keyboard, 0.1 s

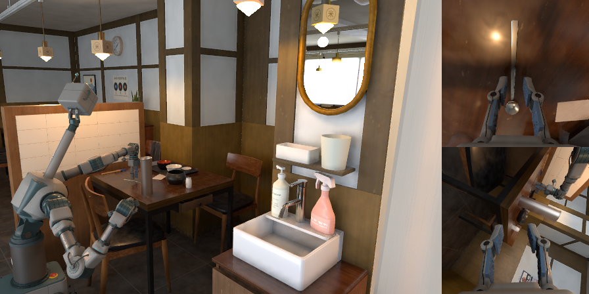R -457 644 1590, -10 31 95, -41 -88 24, 43. L -631 691 2263, 0 100 0, 45 0 90, 28. Base. Camera 728, 0 20 98, 100 -1 0

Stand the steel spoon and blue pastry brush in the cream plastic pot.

L> f2 s1
